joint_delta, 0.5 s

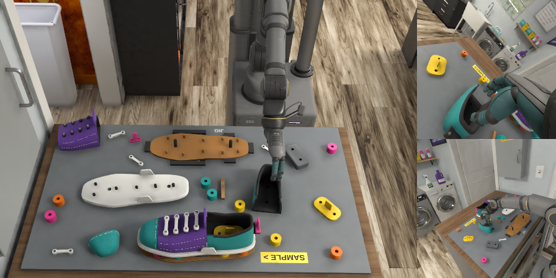R joints 0 8 -3 99 5 33 -6, 552 -4 977, 5 0 -100, 100 1 5, 48, tips 13 9 105, 18 70 106, 3 69 105. Torso joints 441. Base. Camera 1361 -174 1997, -67 -1 -75, -2 100 1

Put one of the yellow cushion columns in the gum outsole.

R504757507205513483496494t500504500i500497500m500498499 B500500500
